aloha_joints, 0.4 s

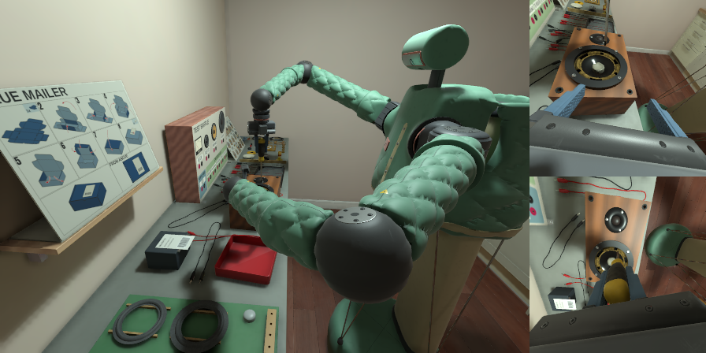R joints 116 38 -110 118 -73 77 -36, 655 -81 1118, 0 0 -100, -94 -35 0, 29. L joints 90 57 -106 116 -40 42 -75, 639 103 984, -18 -83 -53, -98 21 0, 110. Torso joints 690. Base. Camera 495 952 1443, 13 -91 -40, -99 -14 1
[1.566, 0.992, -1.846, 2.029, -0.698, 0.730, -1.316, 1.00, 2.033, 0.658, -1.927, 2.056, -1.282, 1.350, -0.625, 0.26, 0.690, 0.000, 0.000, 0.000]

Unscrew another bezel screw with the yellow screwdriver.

[1.565, 0.992, -1.847, 2.029, -0.699, 0.729, -1.316, 1.00, 2.092, 0.620, -2.014, 2.005, -1.249, 1.294, 0.230, 0.17, 0.691, 0.000, 0.000, 0.000]
